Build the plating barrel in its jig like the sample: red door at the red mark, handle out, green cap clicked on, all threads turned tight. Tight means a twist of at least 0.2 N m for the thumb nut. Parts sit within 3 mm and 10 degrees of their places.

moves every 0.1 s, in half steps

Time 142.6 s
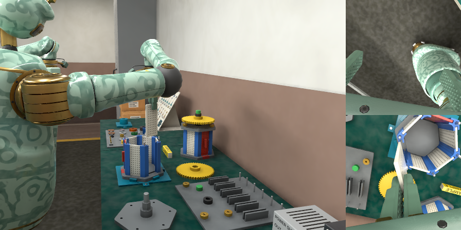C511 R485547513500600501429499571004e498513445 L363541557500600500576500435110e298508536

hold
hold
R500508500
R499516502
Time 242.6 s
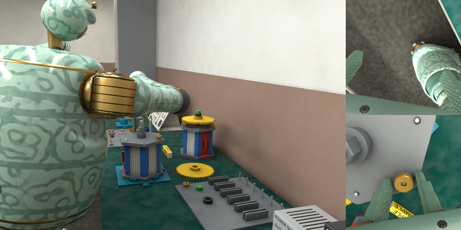C511 R467578543501600499403501526034e506535485 L372542566500600500584500446110e310508536

R498500499502384501500
R501500498500384500500
R501500498498384499500
R500500500500396500500e481532500
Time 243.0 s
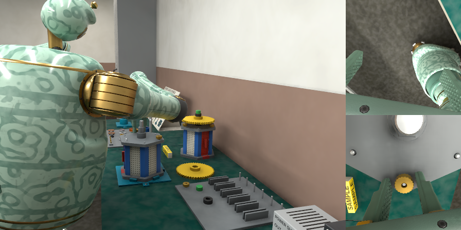C511 R467578542500600499419500441034e504541484 L372541566500600500584500446110e310508536

R500498500500416500500
R500498500500446500466
R498500499500476500500
hold
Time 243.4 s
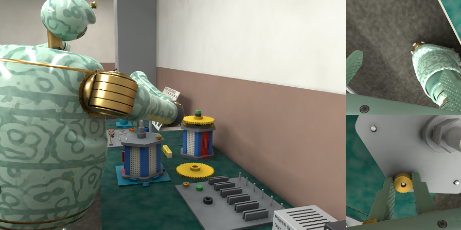C511 R467578542500600499452499413025e502545484 L372541566500600500584500446110e310508536

hold
R500500500500528500500
R500500500500576500500
R500500500501606498500
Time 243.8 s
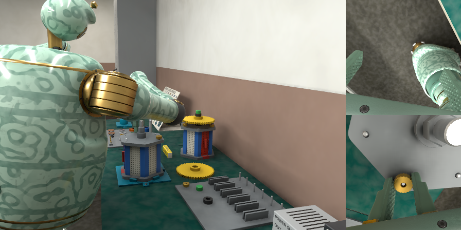C511 R467578542500600499431499428025e503543484 L372541566500600500584500446110e310508536

R500500500501616498500e513472501
R500500500501618498500
R500500500501616498500
R500500500500616500500
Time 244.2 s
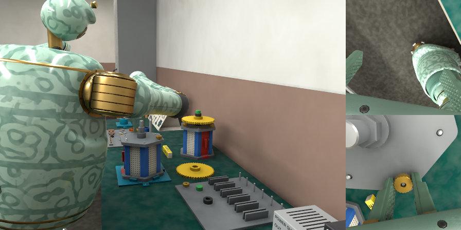C511 R467578543500600500400500497025e506536484 L372541566500600500584500446110e310508536

R500500500500616500500
R500500500500616500500
R500498500500616500500
R500498500499616497500
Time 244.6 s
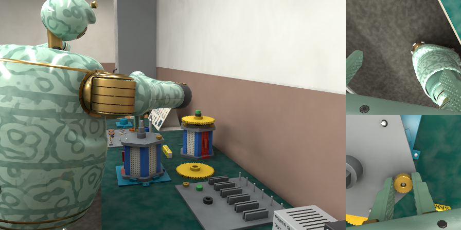C511 R467578543500600500443500582025e508528485 L372542566500600500584500446110e310508536

R500498500498618499500
R500498500500618500500e503472499
R500498500500616500500
R500498500500616500500
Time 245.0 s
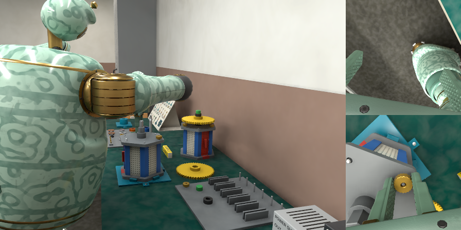C511 R467578543500600499529501596025e508521485 L372541566500600500584500446110e310508536

R500498500501616498500
R500498500501616498500
R500498500500618500500
R500498500500618500500
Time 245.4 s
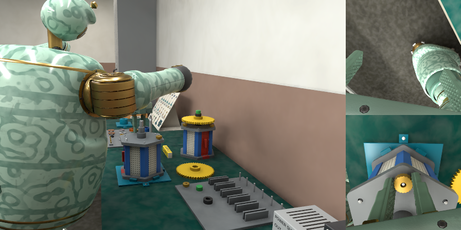C511 R467578543499600500593501538025e507514485 L372541566500600500584500446110e310508536

R500498500500616500500
R500498500500616500500
R500498500501618498500
R500498500501616498500
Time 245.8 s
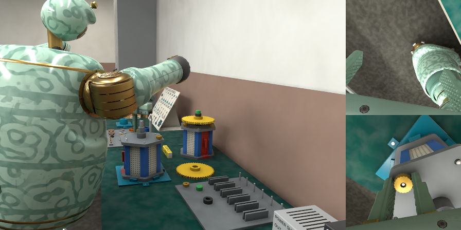C511 R466577543499600500587501451025e505506485 L372541566500600500584500446110e310508536

R500498500500614500500
R500498500500616500500
R500498500501616498500
R500498500501604498500
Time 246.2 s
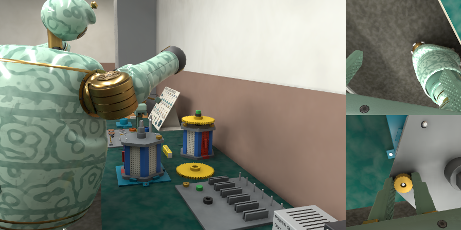C511 R466577543499600501518501402025e501498485 L372541566500600500584500446110e310508536

R502498501500584500500
R502498501500554500500e481478500
R502498501501524498500
hold
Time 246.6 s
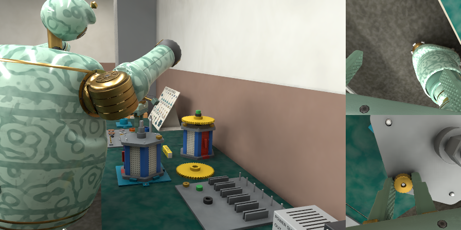C511 R466577543499600501475501403025e498493485 L372541566500600500584500446110e310508536

hold
R502498501500498500510
hold
hold
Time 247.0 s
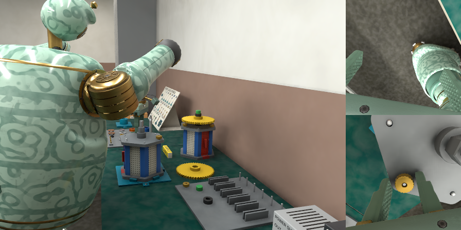C511 R466577544499600501475501403035e498493485 L372541566500600500584500446110e310508536

hold
R498500499500492500500
R498500499500452500500
R498498499500410500500
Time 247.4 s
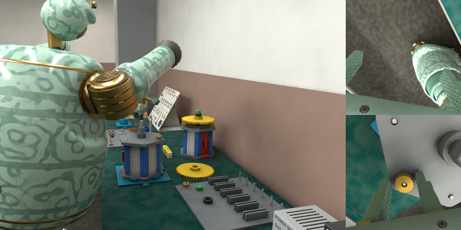C511 R466577544499600501490501400035e499495485 L372541566500600500584500446110e310508536

R501498498500392500500
R501500498500388500500
R501500498500388500500
R498500499500388500500
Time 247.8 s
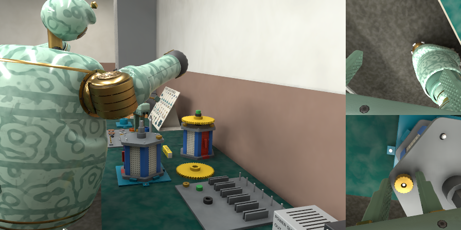C511 R467577543499600500568501426035e504503485 L372541566500600500584500446110e310508536

R498500499500388500500
R501500498500388500500
R501500498498390499500e507528500
R500500500498388499500
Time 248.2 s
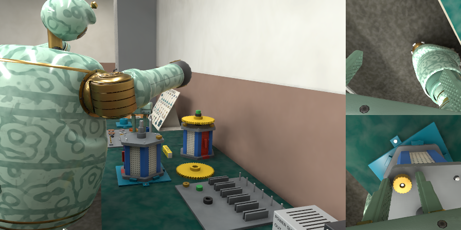C511 R467577543500600500600500502035e507511485 L372541566500600500584500446110e310508536

R498498499500388500500
R499500497500388500500
R499500497500390500500
R500500500500388500500
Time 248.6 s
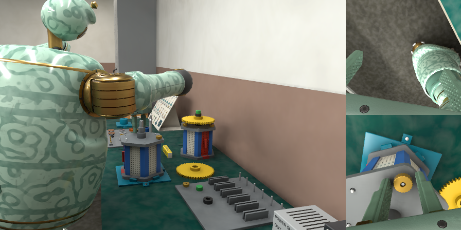C511 R467578543500600500564500577035e508518485 L372541566500600500584500446110e310508536

R500500500500388500500
R500500500500388500500
R499500497500390500500
R499500497500388500500
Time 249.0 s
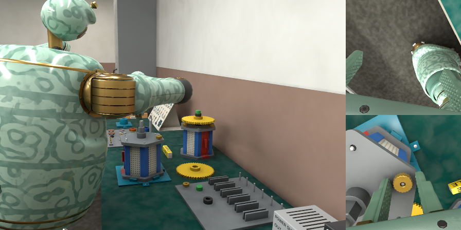C511 R467578543500600499484501599035e508526485 L372542566500600500584500446110e310508536

R500500500500388500500
R500500500500388500500
R498500499500390500500
R498498499500390500500
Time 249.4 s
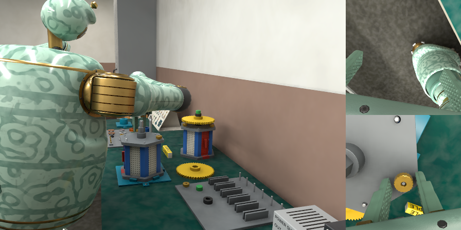C511 R467578543500600499415501553035e507532484 L372542566500600500584500446110e310508536

R498498499500388500500
R500500500500388500500
R500500500500388500500
R501500498500392500500
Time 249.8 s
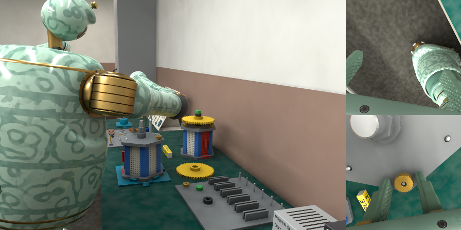C511 R467578543500600499404500471035e505539484 L372542566500600500584500446110e310508536

R499500497500408500500e485532498
R498500499500432500466
R500500500500464500500
hold
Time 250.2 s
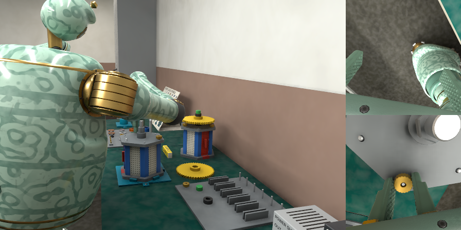C511 R467578542500600499432500427025e502544484 L372541566500600500584500446110e310508536

hold
R500500500500510500500
R500498500500550500500
R500498500501592498500
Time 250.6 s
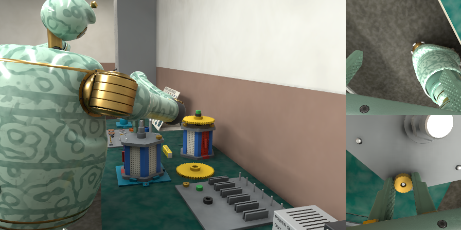C511 R467578542500600499421500438025e503542484 L372541566500600500584500446110e310508536

R500498500501612498500
R500498500501616498500
R500498500501614498500e509474501
R500498500501614498500
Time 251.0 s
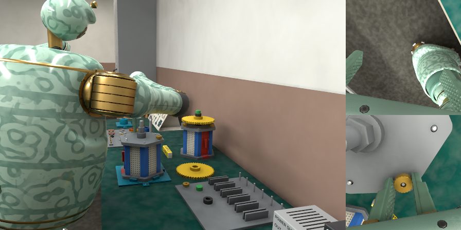C511 R467578543500600499402500519025e506535484 L372541566500600500584500446110e310508536

R500498500501616498500
R500498500501616498500
R500498500500616500500
R500498500500616500500
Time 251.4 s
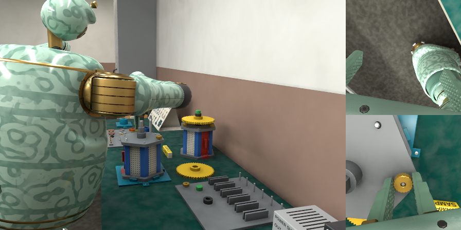C511 R467578543501600500452501587026e508528485 L372542566500600500584500446110e310508536

R498498499500616500500
R498498499500616500500
R500498500500616500500
R500498500500614500500
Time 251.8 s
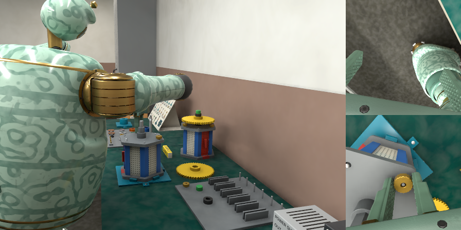C511 R467578543500600500536500593026e508520485 L372541566500600500584500446110e310508536

R500498500500616500500
R500498500500616500500
R500498500500616500500
R500498500500616500500
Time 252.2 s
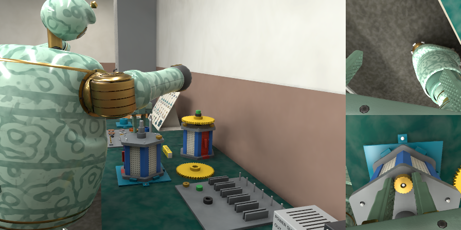C511 R467578543500600499595501532026e507513485 L372542566500600500584500446110e310508536

R500498500500614500500
R500498500502612501500
R500498500501596498500
R499498497500580500500
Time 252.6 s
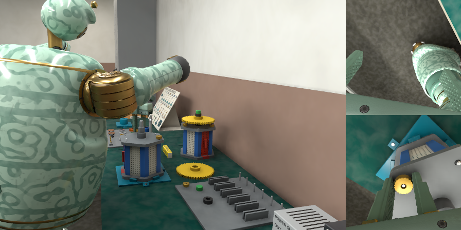C511 R467578543499600500588501453026e505506485 L372541566500600500584500446110e310508536

R498498499500572500500
R498498499500568500500
R498496499500568500500
R498496499500564500500
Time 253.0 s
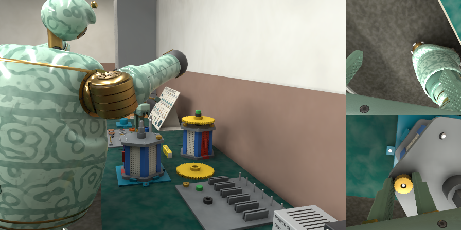C511 R466578543499600500552501415026e503501485 L372541566500600500584500446110e310508536

R500498500501540498500
hold
R500498500500502500500
hold
hold
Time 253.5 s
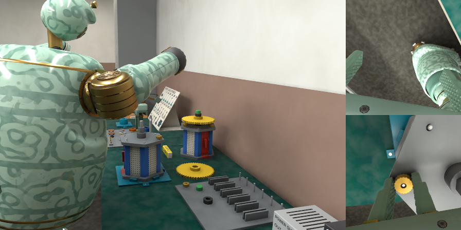C511 R467577543499600500537500407025e502500485 L372541566500600500584500446110e310508536

R498498499502504501500
R498498499502508501500
R500498500500506500500
hold
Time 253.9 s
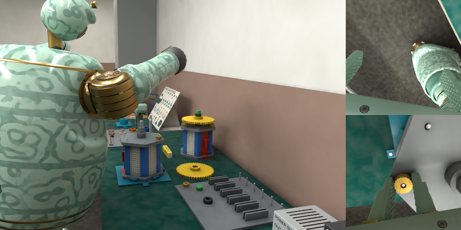C511 R466577543499600501534501406025e502499485 L372541566500600500584500446110e310508536

hold
R500498500500506500500
R500498500500508500500
R500498500500506500500
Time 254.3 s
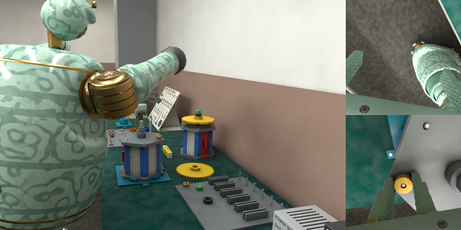C511 R467577543499600500531501405025e502499485 L372541566500600500584500446110e310508536

hold
hold
R498498499500502500511
hold
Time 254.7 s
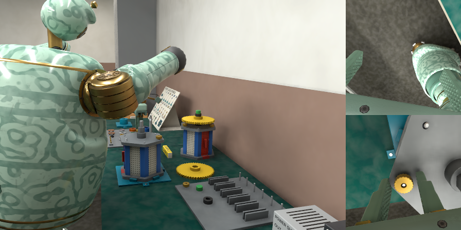C511 R466577543499600500530501405036e502499485 L372541566500600500584500446110e310508536

hold
hold
R500494500
R500484500
R501464498
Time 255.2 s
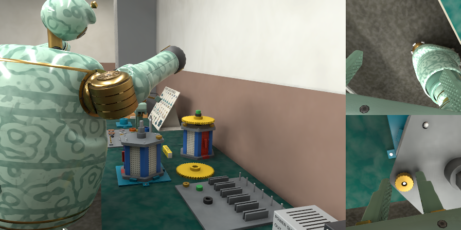C511 R466576543499600500530501405036e502498485 L372542566500600500584500446110e310508536

R501442498
R506428494500492500500
R513426487500478500500
R524438477498460499505
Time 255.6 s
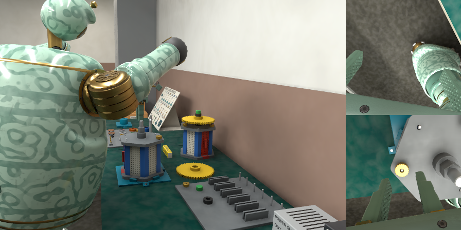C511 R468561542499600501537501407036e504491481 L372542566500600500584500446110e310508536

R536456464498438499500
R548476452498418499500
R559492442498404499500
R564502438497394501500
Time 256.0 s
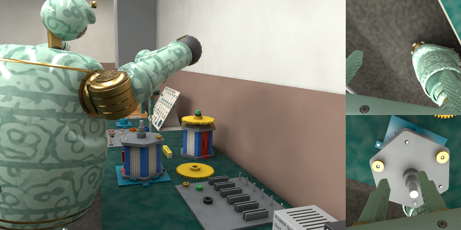C511 R478555532500600501582501443041e516492472 L372542566500600500584500446110e310508536

R565510437497392501500
R565522437498390499500
R565536437498390499500
R565550437498392499500
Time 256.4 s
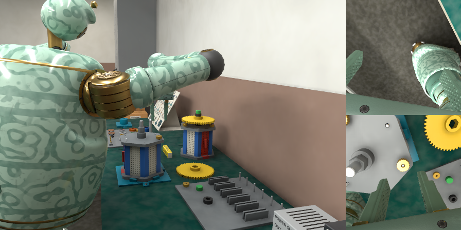C511 R492560519500600500598500522041e532504459 L372541566500600500584500446110e310508536

R566564435498392499500
R563572436497392501500
R563578436497390501500
R562580437500394500500
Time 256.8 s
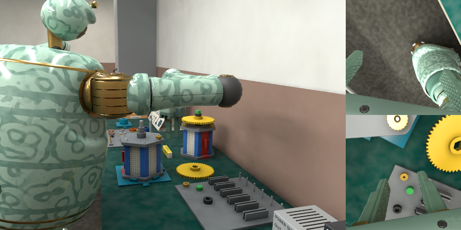C511 R506575504500600500549500587041e542522443 L372541566500600500584500446110e310508536

R560584441500400500500
R549584451500414500500
R536582464499436497500
R524576477499460497500
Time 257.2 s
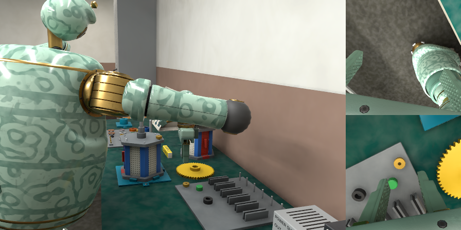C511 R518594493501600499488501599041e544536427 L372541566500600500584500446110e310508536

R509566489500482500500
R502552497500494500500
R501534498
R500516500
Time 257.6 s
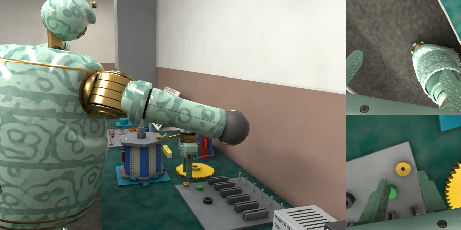C511 R519606492501600499479501598041e542542425 L372541566500600500584500446110e310508536

R498504499
R498500499
hold
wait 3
R499498502
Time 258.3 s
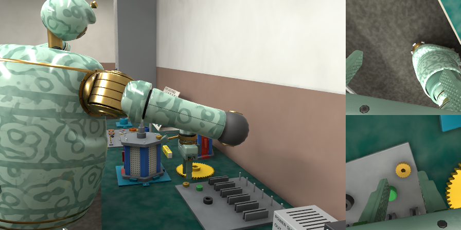C511 R519607492501600499479501598041e542543425 L372541566500600500584500446110e310508536

hold
hold
hold
R497512498502500501500
R495524497
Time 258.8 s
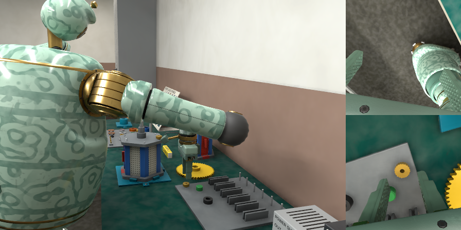C511 R519608492501600499479501598041e542543425 L372541566500600500584500446110e310508536

R498530496502500501500
R497534498
R498532499
R499526497
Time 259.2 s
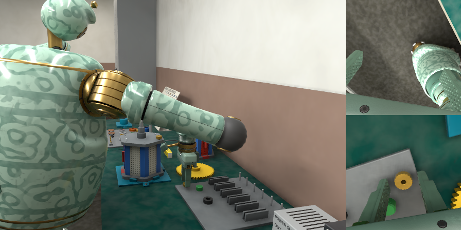C511 R518615491500600500479500598041e541547425 L372541566500600500584500446110e310508536

R501514498
hold
hold
R498500499500500500460
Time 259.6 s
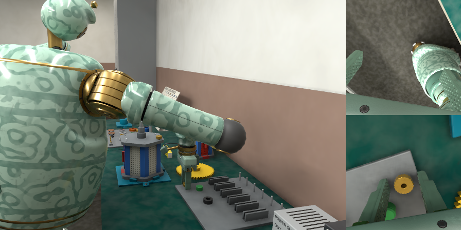C511 R518617491501600500479500598041e541548425 L372541566500600500584500446110e310508536

hold
hold
hold
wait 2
R500488500
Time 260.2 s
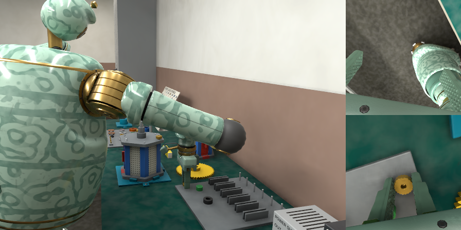C511 R518617491501600500479500598025e541548425 L372541566500600500584500446110e310508536

R500476500
R500456500
R498436499
R496420500500494500500
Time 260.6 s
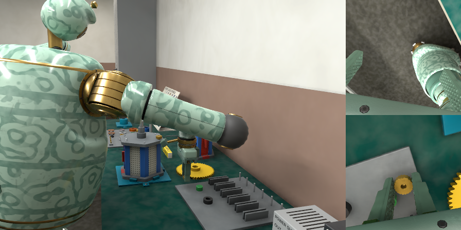C511 R518608491501600500479500598025e542543425 L372541566500600500584500446110e310508536

R489412503500484500500
R477414507500466500500
R463422510500448500500
R448428515498426499500
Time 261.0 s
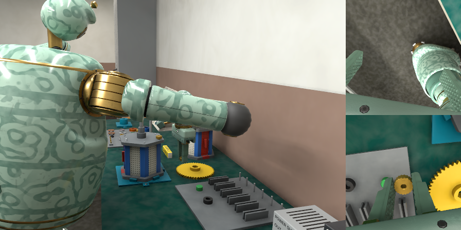C511 R513589493500600501456499590025e544536428 L372541566500600500584500446110e310508536

R438434520498408499500
R432442522498400499500
R431448521500396500500
R430456522500396500500
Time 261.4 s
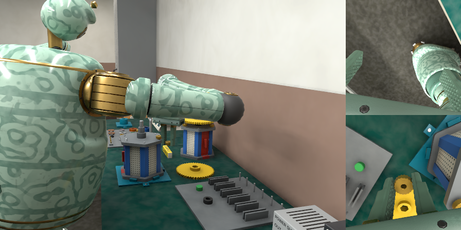C511 R499576498500600501407500536025e541531441 L372542566500600500584500446110e310508536

R430464522500396500500
R430474522498396499500
R431482521500396500500
R431488521499396502500e457526565
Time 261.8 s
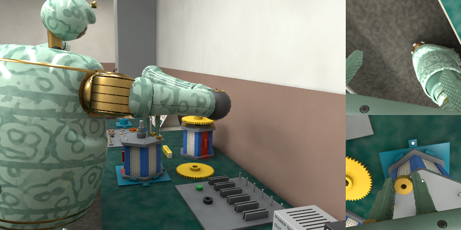C511 R483570503500600500409501458025e535532456 L372542566500600500584500446110e310508536

R431492521500396500500e454526563
R430494522500396500500e453510560
R430494522500396500500e448512557
R434494520500400500500e444522552
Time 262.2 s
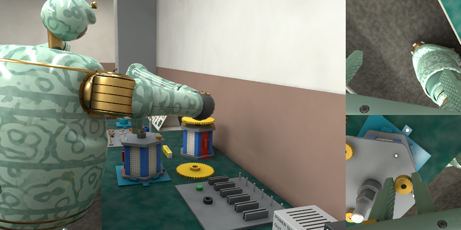C511 R468569508501600499467500406025e524536470 L372541566500600500584500446110e310508536

R439498519500408500500
R459508513500438500500
R481516505502472501500
R494512499502492501500
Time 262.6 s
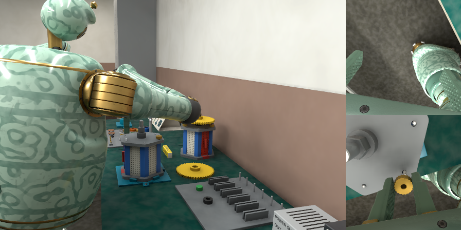C511 R459571511501600500515499401025e515541477 L372542566500600500584500446110e310508536

R499504497500498500500
hold
hold
R500504500
